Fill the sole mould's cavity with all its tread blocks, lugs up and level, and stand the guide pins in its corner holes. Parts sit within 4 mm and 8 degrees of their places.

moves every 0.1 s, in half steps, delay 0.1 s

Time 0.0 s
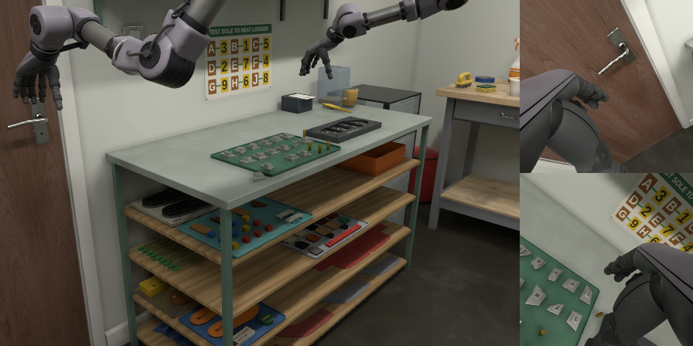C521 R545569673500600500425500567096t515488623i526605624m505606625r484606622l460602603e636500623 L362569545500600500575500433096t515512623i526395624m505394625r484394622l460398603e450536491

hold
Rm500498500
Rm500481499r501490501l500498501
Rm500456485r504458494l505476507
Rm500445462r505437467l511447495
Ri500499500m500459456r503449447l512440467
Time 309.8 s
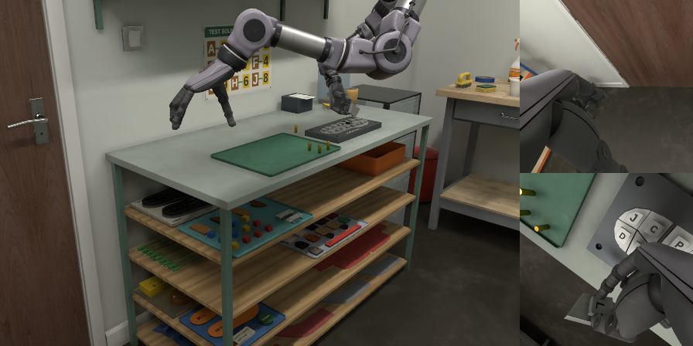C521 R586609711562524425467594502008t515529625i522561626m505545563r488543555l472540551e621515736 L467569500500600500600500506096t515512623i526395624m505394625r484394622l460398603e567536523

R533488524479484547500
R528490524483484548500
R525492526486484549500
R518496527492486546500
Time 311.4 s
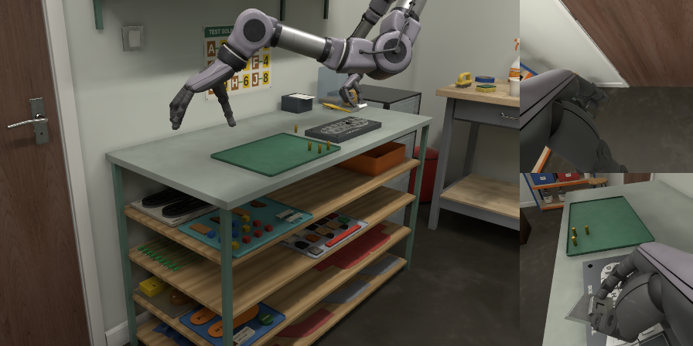C521 R595610736529581450408509462009t515529625i522561626m505545563r488543555l472540551e621497746 L467569500500600500600500506096t515512623i526395624m505394625r484394622l460398603e567536523

R491510539519490529500
R491512536519492526500
R492512531517492523500
R490514532518492521500
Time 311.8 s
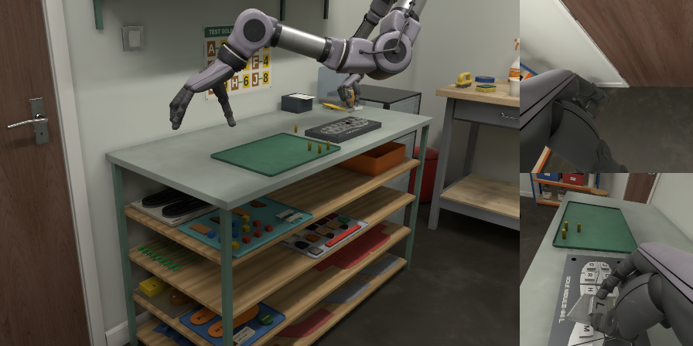C521 R592613744514592463411495456009t515529625i522561626m505545563r488543555l472540551e621498745 L467569500500600500600500506096t515512623i526395624m505394625r484394622l460398603e567536523

R487516537522492523500
R490522537522492523500
R492528533518492519500
R494532518512496511500
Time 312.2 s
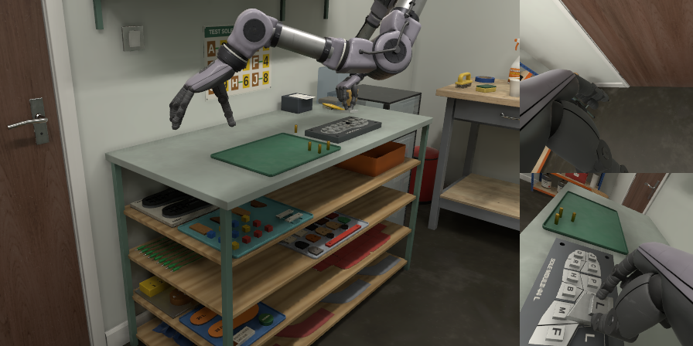C521 R590616752500597477415488449009t515529625i522561626m505545563r488543555l472540551e621503743 L467569500500600500600500506096t515512623i526395624m505394625r484394622l460398603e567536523

R496534508
R500536503
R500534500
R499522498
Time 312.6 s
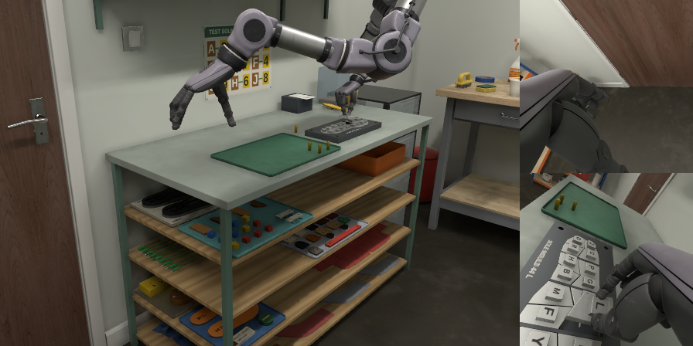C521 R589623755495598482416486447009t515529625i522561626m505545563r488543555l472540551e618512739 L467569500500600500600500506096t515512623i526395624m505394625r484394622l460398603e567536523

hold
hold
hold
hold
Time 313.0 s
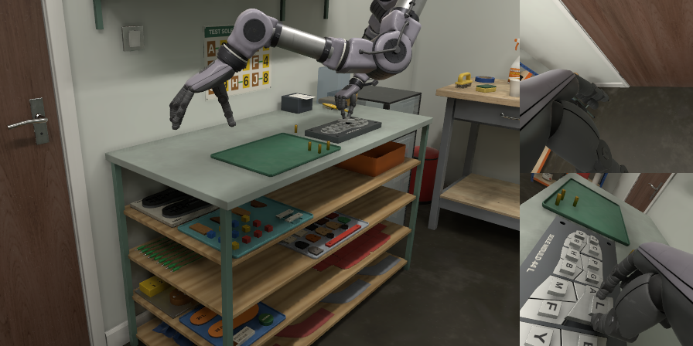C521 R589626755496598482416487447009t515529625i522561626m505545563r488543555l472540551e616515737 L467569500500600500600500506096t515512623i526395624m505394625r484394622l460398603e567536523

R501504502502498499500
R501508502
R500508500
R498506501
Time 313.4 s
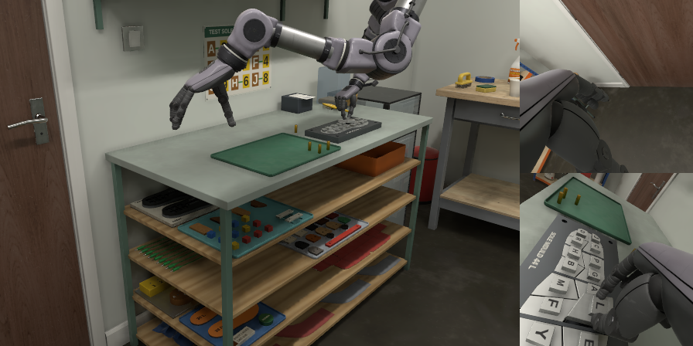C521 R589627755496598483417487446009t515529625i522561626m505545563r488543555l472540551e616516736 L467569500500600500600500506096t515512623i526395624m505394625r484394622l460398603e567536523

hold
R500502503
R500500503
R498500504
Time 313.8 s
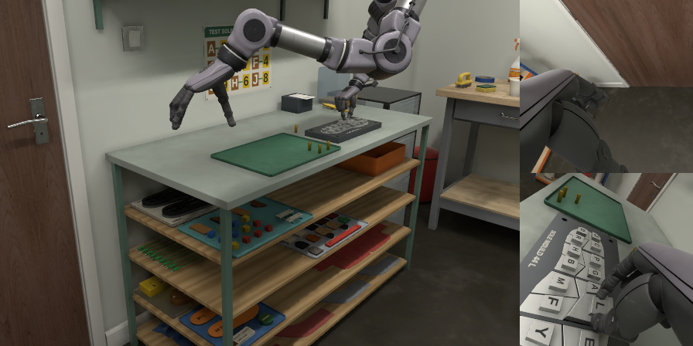C521 R589628755496598483417488446009t515529625i522561626m505545563r488543555l472540551e614517736 L467569500500600500600500506096t515512623i526395624m505394625r484394622l460398603e567536523

R500502503503500500500
R500504500
R500504497507500499500
R497504497510500499500
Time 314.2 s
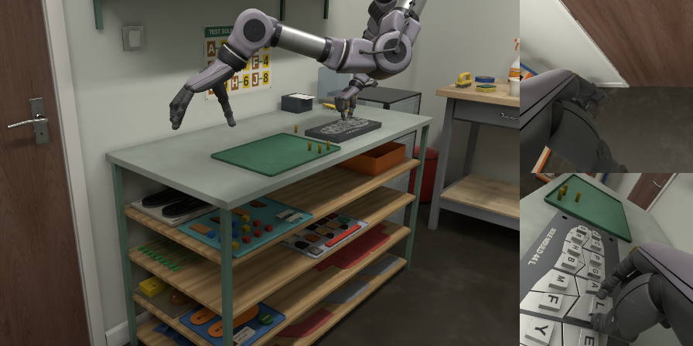C521 R589628755496599484417488446009t515529625i522561626m505545563r488543555l472540551e614518735 L467569500500600500600500506096t515512623i526395624m505394625r484394622l460398603e567536523

R500502497
hold
hold
hold
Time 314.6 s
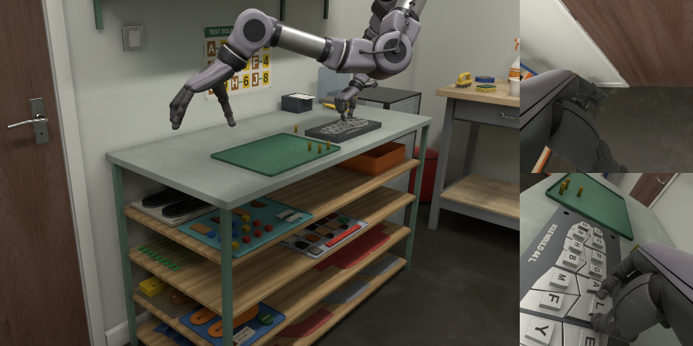C521 R589629755497599488417491445009t515529625i522561626m505545563r488543555l472540551e617516736 L467569500500600500600500506096t515512623i526395624m505394625r484394622l460398603e567536523

R499502498507500499500
R499504496512500498500
R500504494512500498500
R500502497508500501500
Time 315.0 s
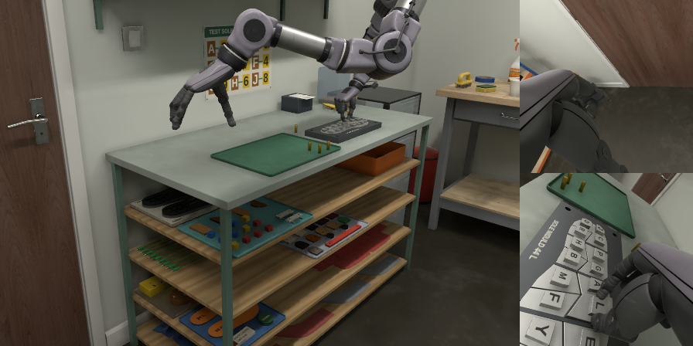C521 R589629755498600493417494445009t515529625i522561626m505545563r488543555l472540551e619514737 L467569500500600500600500506096t515512623i526395624m505394625r484394622l460398603e567536523

R500504500
R500504500
hold
hold
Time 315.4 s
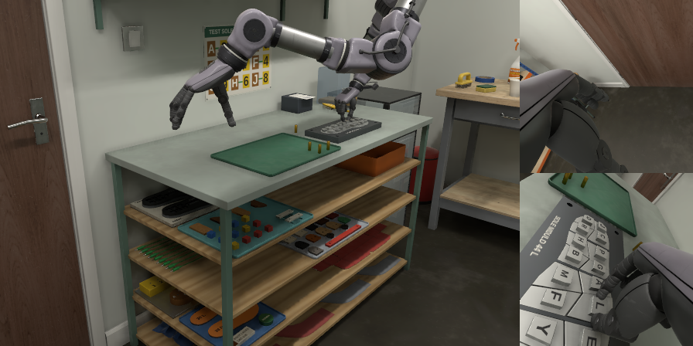C521 R589630755497600496417495445009t515529625i522561626m505545563r488543555l472540551e621513737 L467569500500600500600500506096t515512623i526395624m505394625r484394622l460398603e567536523

R500502500t501507498i499493498
Rt501503499i500498499
R500502500502500499500t500499500i500501500
hold
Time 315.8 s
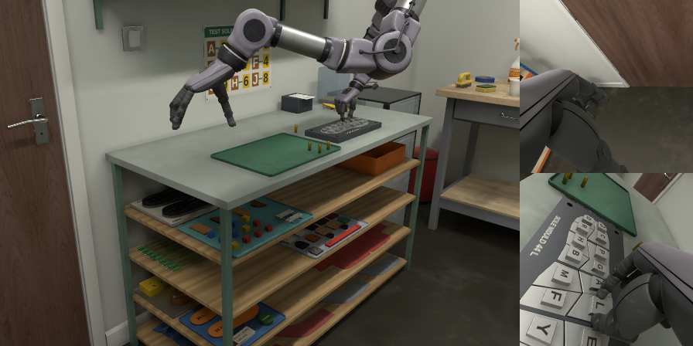C521 R589630755497600496417496445009t515529624i522562626m505545563r488543555l472540551e621513737 L467569500500600500600500506096t515512623i526395624m505394625r484394622l460398603e567536523

Rt500498500
Ri500501500
Rt500496500i500503500
Rt500494501i500504500
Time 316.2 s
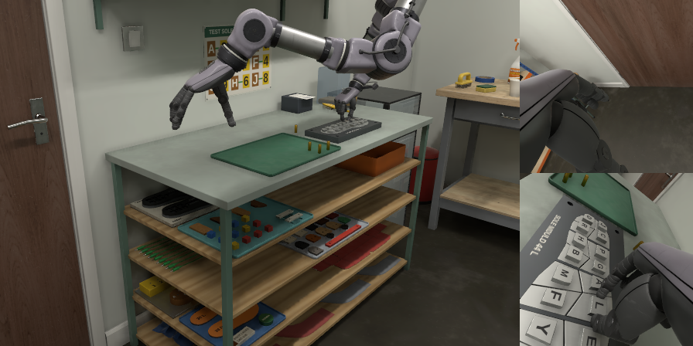C521 R589630755498600497417496445011t515528624i522563626m505545563r488543555l472540551e621513737 L467569500500600500600500506096t515512623i526395624m505394625r484394622l460398603e567536523

Ri501505500
Rt500494501
hold
R499498498t500495500i501505501
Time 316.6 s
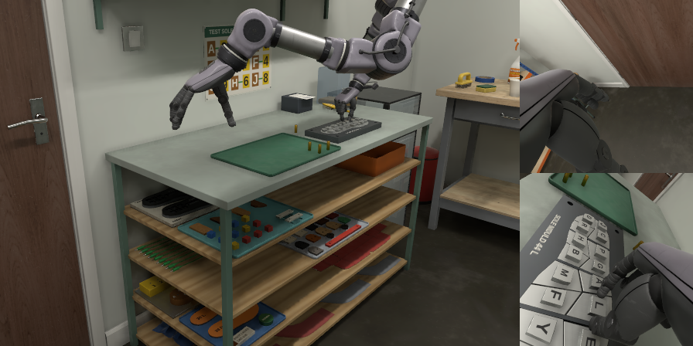C521 R589630755498600497417496445014t515525625i522564625m505545563r488543555l472540551e621513737 L467569500500600500600500506096t515512623i526395624m505394625r484394622l460398603e567536523

R499496498
R500490500t499495500i500506501
R500482500
R500474500t499497500i500505501
